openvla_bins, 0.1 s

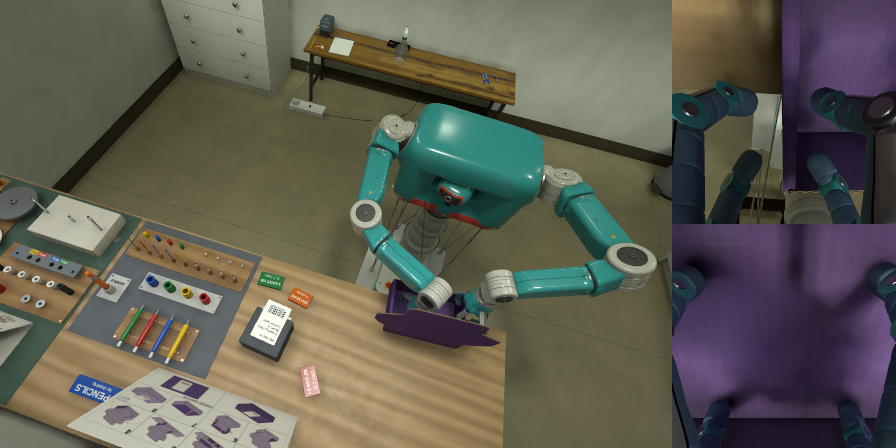R 250 299 1090, -8 52 85, 53 74 -41, 116, tips 0 -65 123, 66 0 123, 0 65 123, -64 0 123. L 403 272 1044, -9 53 85, -85 41 -34, 47, tips 0 30 124, 30 0 123, 0 -30 123, -31 0 123. Base. Camera 1077, 8 -52 -85

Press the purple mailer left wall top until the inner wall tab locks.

128 128 128 128 128 128 204 128 128 128 128 128 128 128 128 128 128 128 128 135 128 126 128 128 128 94 128 128 128 128 128 128 128 128 128 128 128 128 128 128 128
